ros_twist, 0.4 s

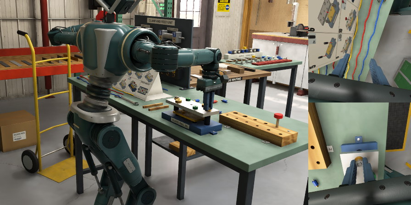R 229 -445 105, 0 -1 -100, -99 -14 0, 16. L 227 392 181, 0 0 -100, -100 0 0, 50. Base. Camera -748 -1394 506, 57 77 -28, 81 -59 3

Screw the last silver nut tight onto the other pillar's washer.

right_twist: {linear: {x: 0.001, y: 0.000, z: 0.000}, angular: {x: 0.01, y: -0.03, z: -1.89}}
right_gripper: {position: 0.000}
left_twist: {linear: {x: 0.000, y: 0.000, z: 0.000}, angular: {x: 0.00, y: 0.00, z: 0.00}}
left_gripper: {position: 0.050}
cmd_vel: {linear: {x: 0.000, y: 0.000}, angular: {z: 0.000}}
